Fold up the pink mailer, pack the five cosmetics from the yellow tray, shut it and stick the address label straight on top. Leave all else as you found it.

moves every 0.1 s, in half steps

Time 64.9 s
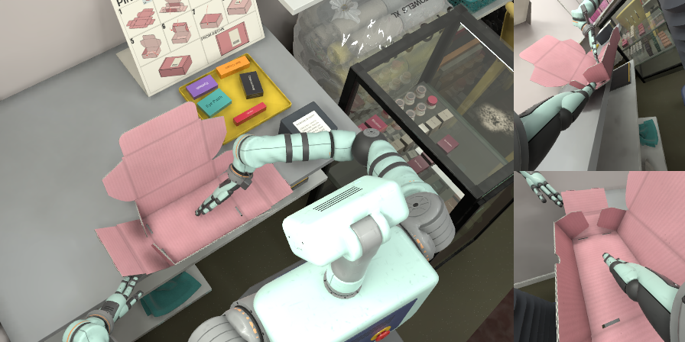C560 R510864418526576440409541512025t546588562i522621581m504630585e593815444 L449861355503599510474510404025t547413563i522379581m503373588e483842275

L551426558503508497500m497498497
L565442562506508495500i501500500
L572462566508506496500i499500500m500499498e482514538
L572478566505506497500m502497496e493524548
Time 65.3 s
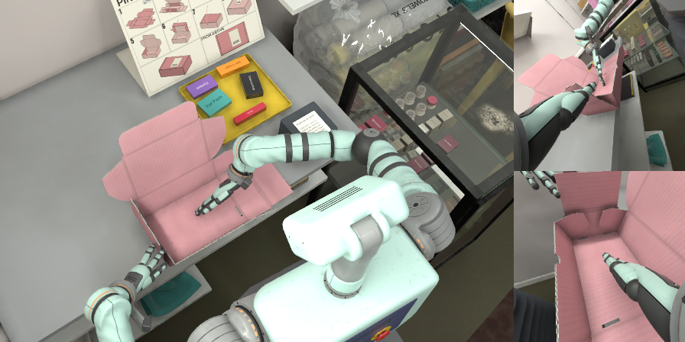C560 R510864418526576440409541512025t546588562i522621581m504630585e593815444 L463850369505599513469514406023t547413563i527381583m501374588e475841281

L552488548i497499499m502496495e498518539
L525492527503502497500i495498497
L500490506503502499500m503494494
L481484492498502499500i493496495m504495494
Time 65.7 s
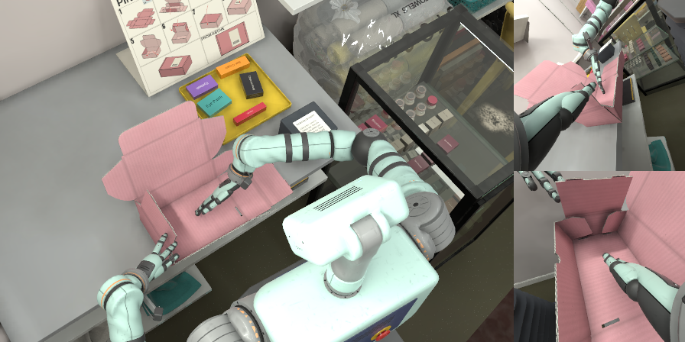C560 R510864418526576440409541512025t546588562i522621581m504630585e593815444 L467848373505599513466514407023t547413563i528384586m499371586e474843286

Rm491480515 L457470483496504501500i491496494
L438454479493508502500i492495494m505497496
L435446493494516500500i490495493m505497497e420444507
Rm491477518 L443446508496520501500i490495492m506496496e425448527
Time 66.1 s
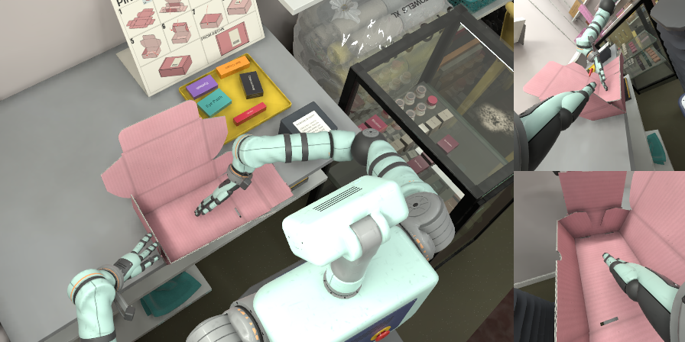C560 R510864418526575440409541512025t546588562i522621581m504630583e592815444 L457840369505600508459510409024t547413563i525382585m502370583e460833285

Rm490478517 L465464510497514501500i492495492
Rm490478517 L488484505i501497496m500502503
Rm489478517 Li504499498m499503504
Rm489477517 Li505499499m498503504
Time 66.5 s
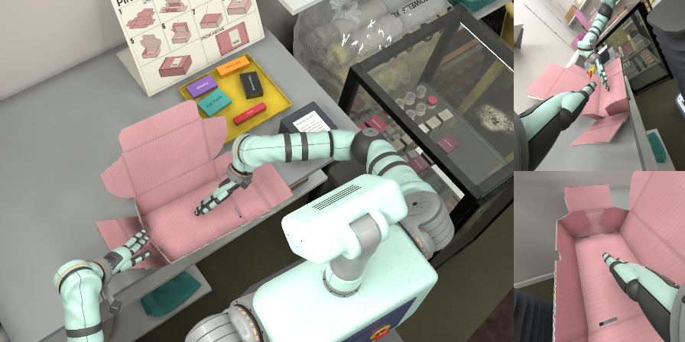C560 R509864418526575440409541511025t546588562i522621581m505630584e593815444 L452836371505600507453508412025t547413563i520380583m505370584e453828287

L503498499
Rm489477517
Li501498497
Rm489477518 L504498499
Rm488477518
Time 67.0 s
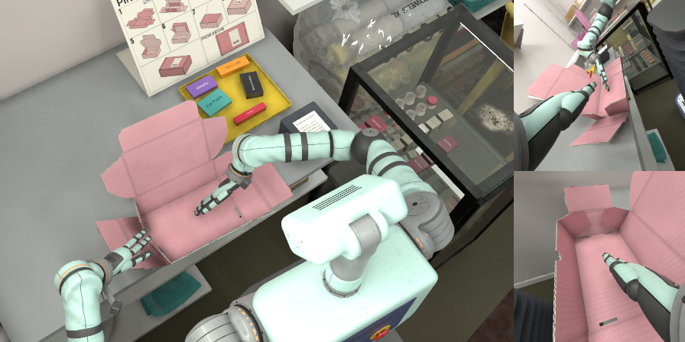C560 R509864418526575440409541512025t546588562i522621581m505629584e593815444 L452836371505600507453508412025t547413563i522379582m504371586e454829287

Li500499498
Li500499498
hold
Rm488476519 L510498509493498496500i500499498
L523498526481496492500
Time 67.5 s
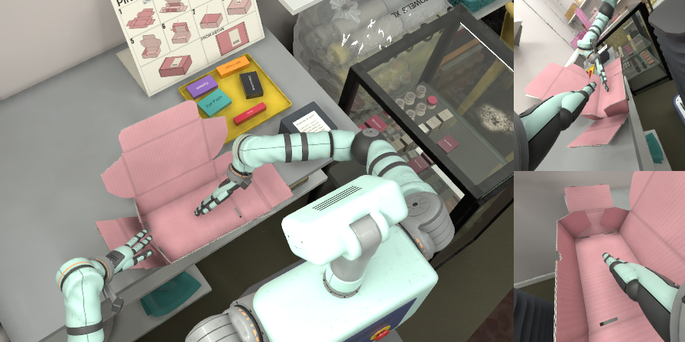C560 R509864418526576440409541511025t546588562i522621581m504630584e593815444 L454836372507600503454506411024t547413563i522381583m504371586e453828288

L542500548464492487500i500498497
Rm488475519 L563502574443484476500e421436612
L574512586433478473500e437444644
L575530584436474476500e469470639
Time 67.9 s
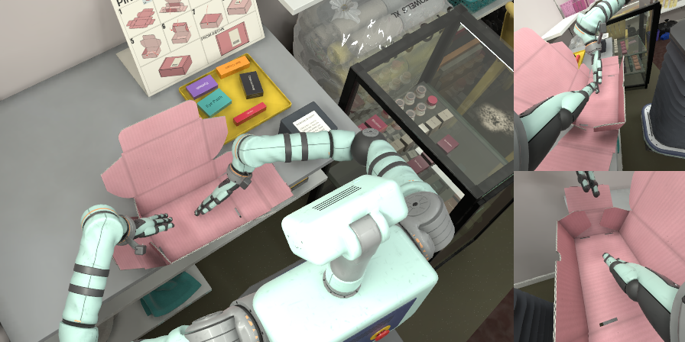C560 R509864418526576440409541511025t546588562i522621581m504629585e592815444 L465838384522592468462478410024t547413563i522381584m504371586e438816310

L569552569448472478500e502506609
L557574551462472480500e526538571
R511506491 L542584532477476487500e536552538
R511490493 L526582517488484492500
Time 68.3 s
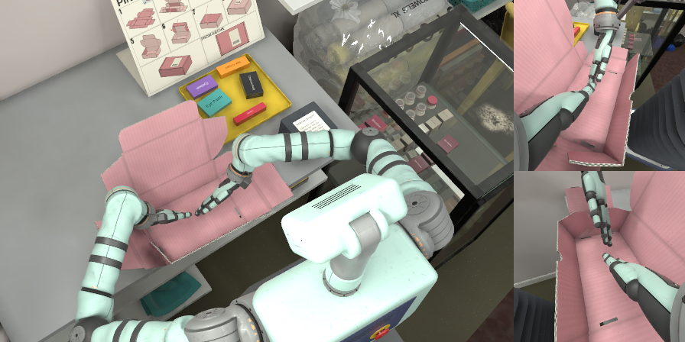C560 R510863417527575440409541511023t546587562i522621581m502627588e593814444 L478855396544573447475453415024t547413563i522381584m504371586e441821327

R513468498496496486500 L515570507495492496500
R521446507501492490500m491482511 L508556502
R537436524511484497500m500503498 L506538500
R560454548524470505500m508518488 L506528495m497502502
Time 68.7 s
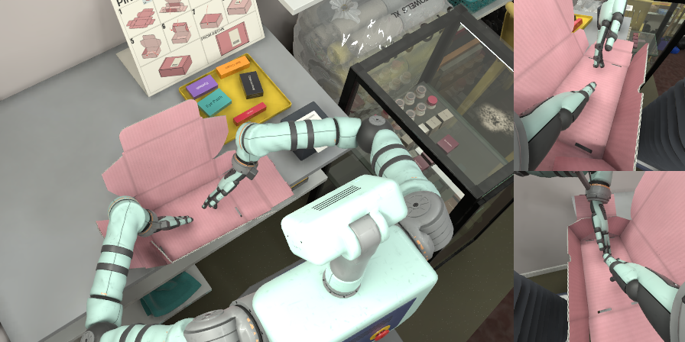C560 R516852421533579448409542505015t546587562i522621581m493610601e595807448 L479864397547573450477456413026t547413563i522381584m514368580e446827327

R579474569530460511500m510519486 L507520498m493502503
R588484582533454514500m507513489e575484509 L506514502m489504506
R588494588533452514500m505507493 Lm487504507
R582502592531452514500 Lm484505507
